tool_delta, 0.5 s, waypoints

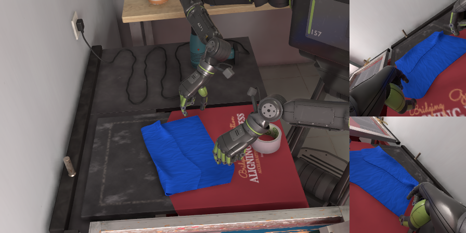R -9 895 1030, 0 100 -5, -92 -2 -40, 29, tips 15 17 124, 15 77 125, 6 43 74, -10 40 66, -21 39 59. L 86 894 801, -3 100 5, 98 2 20, 29, tips 15 -16 124, 15 -78 126, 6 -43 74, -10 -40 66, -22 -39 60. Camera 946, -6 66 74, 100 8 0

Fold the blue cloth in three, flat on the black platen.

R501503533501500501501t500500500i500500500m500500499r500500500l500500500 L503495534500499500499t500500500i500501499m500500500r500500499l500500499
